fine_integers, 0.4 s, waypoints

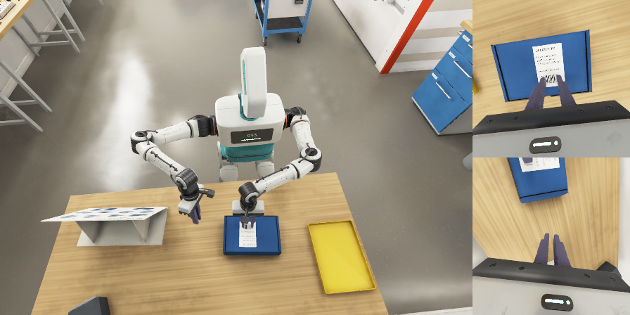R 496 -285 982, 26 -3 -97, 87 -43 25, 12. L 518 -64 906, 18 -2 -98, -10 -100 0, 30. Base. Camera 830 -122 1960, -54 3 -84, 10 99 -2
49610,-28514,98167,25098,15750,3113,1218,51780,-6410,90603,31182,-1544,2764,2980,0,0,0

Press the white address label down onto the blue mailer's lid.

48138,-29318,98660,25097,15752,3113,5218,51717,-5436,92390,31156,-1667,2694,6980,-10,0,2
